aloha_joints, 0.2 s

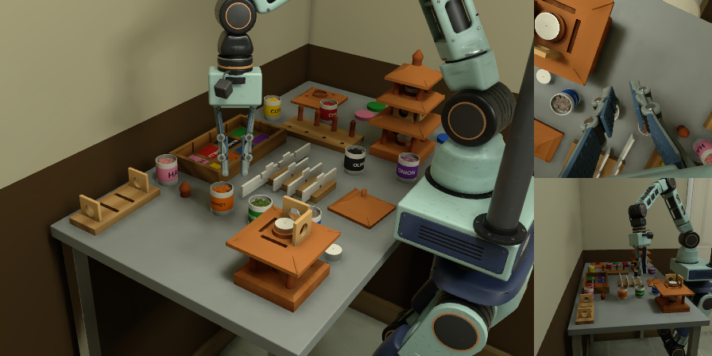R joints 6 25 49 105 -12 58 -82, 390 278 182, -9 11 -99, 79 61 0, 23. Torso joints 399. Base. Camera -215 1094 748, 47 -72 -51, -83 -56 4
[0.105, 0.442, 0.847, 1.831, -0.213, 1.017, -1.426, 0.17, 0.399, 0.000, 0.000, 0.000]

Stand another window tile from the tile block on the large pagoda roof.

[0.077, 0.453, 0.790, 1.808, -0.213, 0.988, -1.293, 0.17, 0.399, 0.000, 0.000, 0.000]
